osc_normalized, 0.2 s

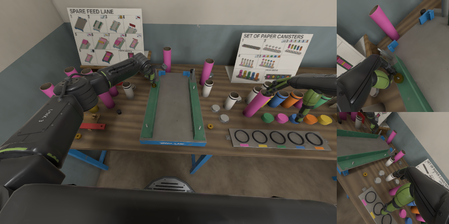R 365 -350 295, 0 0 -100, 91 42 0, 96, tips 15 -12 123, 21 106 124, 4 106 125, -13 107 122, -28 104 102. L 685 131 75, -8 1 -100, -100 5 8, 0, tips 10 -53 117, 21 -58 127, 8 -58 126, -10 -43 56, -22 -42 51. Base. Head 3 55. Camera 100 2 610, 57 3 -82, 5 -100 0

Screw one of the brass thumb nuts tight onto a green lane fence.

[0.002, 0.001, 0.000, 0.000, 0.000, 0.000, -1.00, 0.000, 0.000, 0.000, 0.000, 0.000, 0.000, 0.000, 0.000, 0.000, 0.000, 0.000, 0.000, 0.000, 0.000, 0.000, -0.013, -0.010, -0.007, 0.000, 0.000, 0.000, 1.00, -0.008, 0.099, 0.043, 0.008, -0.067, 0.024, 0.006, -0.073, 0.031, 0.002, 0.008, 0.012, 0.001, 0.006, 0.012, 0.000, 0.000, 0.000, 0.000, 0.000]
